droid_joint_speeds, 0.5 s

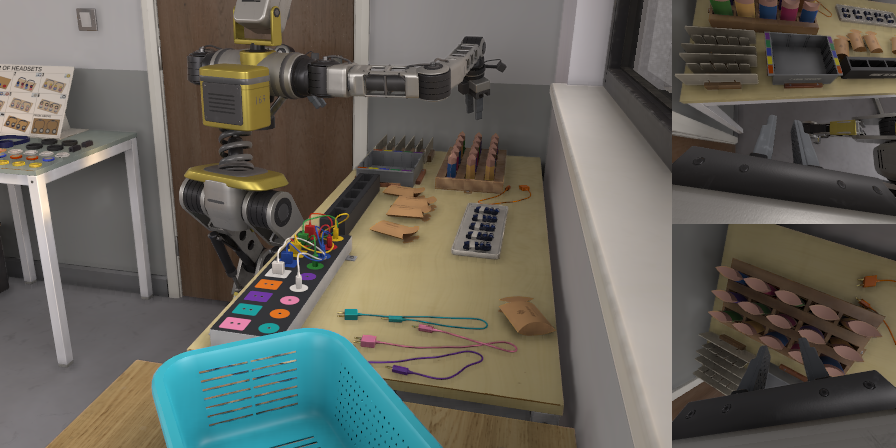R joints 91 84 -77 89 -90 84 44, 449 -506 957, 32 3 -95, -60 -77 -23, 41. L joints 86 44 -82 119 -77 56 -19, 370 6 948, 0 -67 -74, -100 0 0, 22. Torso joints 330. Base. Camera -1478 -1189 1320, 80 49 -34, 52 -85 0

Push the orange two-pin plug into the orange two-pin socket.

[-0.10, 0.00, 0.02, -0.42, -0.14, -0.05, 0.95, 0.63, 0.00, 0.00, 0.00, 0.00, 0.00, 0.00, 0.00, 0.80, 0.000, 0.000, 0.000, 0.000]
